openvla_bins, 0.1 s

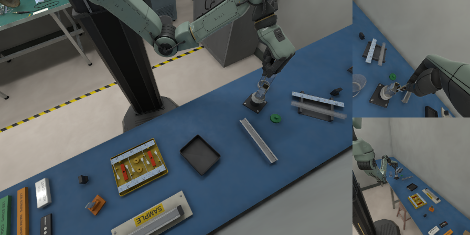R 348 -169 605, 4 61 79, 58 63 -52, 0, tips 19 50 149, 22 63 151, 9 53 77, -14 50 69. Camera 689, -9 -47 -88

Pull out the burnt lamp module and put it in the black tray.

116 138 123 133 141 141 0 128 128 128 128 128 128 128 128 128 128 128 128
